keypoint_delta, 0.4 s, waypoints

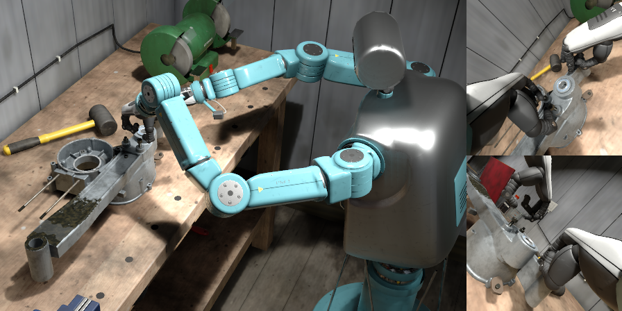R -187 1030 1460, -57 81 -11, -80 -58 -15, 0, tips 21 44 80, 16 53 126, 6 43 74. L -207 994 1343, 0 100 0, 76 0 -65, 14, tips 18 -26 106, 17 -68 108, 6 -43 74. Camera 1142, 2 61 79, 100 -3 0

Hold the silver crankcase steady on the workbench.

R497508499503502501502503502t500500500i497497498m500500500 L498498500503500498496499503t500499500i500500500m500500500
